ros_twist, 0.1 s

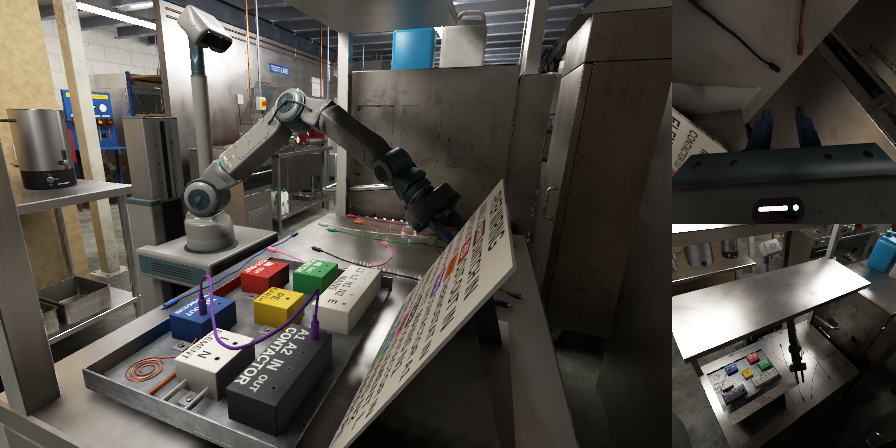R 821 -91 121, 76 -22 -61, 56 70 45, 28. Base. Camera 865 -839 356, -39 88 -28, 91 41 1

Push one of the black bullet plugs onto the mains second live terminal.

twist: {linear: {x: 0.066, y: 0.031, z: -0.068}, angular: {x: -0.51, y: 0.09, z: 0.45}}
gripper: {position: 0.028}
cmd_vel: {linear: {x: 0.000, y: 0.000}, angular: {z: 0.00}}
